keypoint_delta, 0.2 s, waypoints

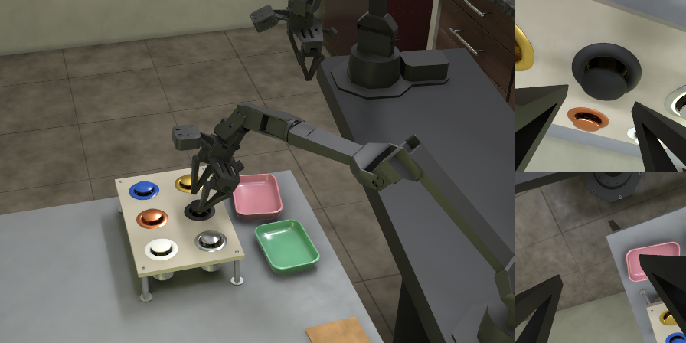R 109 875 1600, -1 100 1, 18 1 -98, 66. L -104 1021 1336, -47 87 -11, 29 3 -96, 55. Camera 1131, 1 58 81, 100 -1 0

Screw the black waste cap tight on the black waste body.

R500500500500500500500500500 L514517522490480476470481456
